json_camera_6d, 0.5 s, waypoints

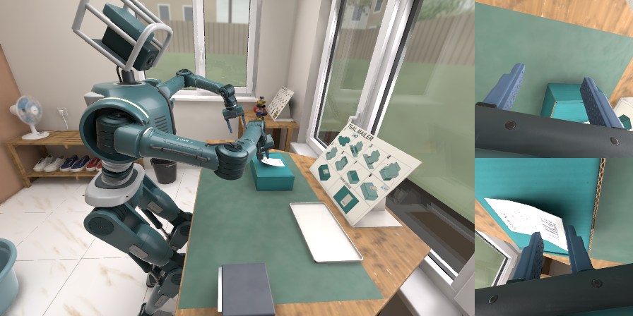R 121 -3 1000, 24 54 81, -94 33 5, 28. L 5 -162 1186, 27 85 45, 96 -27 -7, 70. Base. Camera 1329, 3 -90 -44
{"right": {"position": [0.121, -0.003, 1.000], "rotation": [0.238, 0.773, -0.588, -0.942, 0.331, 0.054], "gripper": 0.028}, "left": {"position": [0.005, -0.162, 1.186], "rotation": [-0.065, -0.448, 0.892, 0.961, -0.269, -0.066], "gripper": 0.070}, "base": [0.000, 0.000, 0.000]}

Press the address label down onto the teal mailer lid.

{"right": {"position": [0.100, -0.007, 0.997], "rotation": [0.216, 0.781, -0.586, -0.957, 0.289, 0.032], "gripper": 0.028}, "left": {"position": [0.005, -0.163, 1.186], "rotation": [-0.064, -0.448, 0.892, 0.961, -0.269, -0.066], "gripper": 0.070}, "base": [0.000, 0.000, 0.000]}
